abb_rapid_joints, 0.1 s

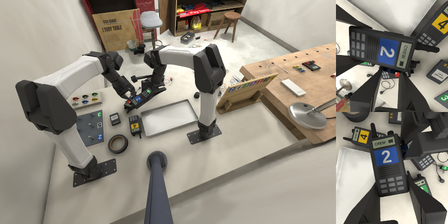R joints 26 16 93 65 67 93, 344 -40 924, -8 40 -91, 92 39 9, 58. L joints 33 23 79 67 80 55, 355 31 921, 6 -25 -97, -36 90 -25, 36. Camera -95 -22 1430, 49 -17 -85, -33 -94 0
T_ROB_R: MoveAbsJ [26.3,15.9,93.0,64.8,66.9,93.4], vmax, fine, tool0;
T_ROB_R: g_MoveTo 58.0;
T_ROB_L: MoveAbsJ [32.9,22.6,79.2,67.2,80.1,55.3], vmax, fine, tool0;
T_ROB_L: g_MoveTo 35.5;

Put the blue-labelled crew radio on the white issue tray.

T_ROB_R: MoveAbsJ [26.2,16.0,92.8,65.2,66.9,93.4], vmax, fine, tool0;
T_ROB_R: g_MoveTo 48.0;
T_ROB_L: MoveAbsJ [33.0,22.6,79.1,67.2,80.1,55.2], vmax, fine, tool0;
T_ROB_L: g_MoveTo 25.5;
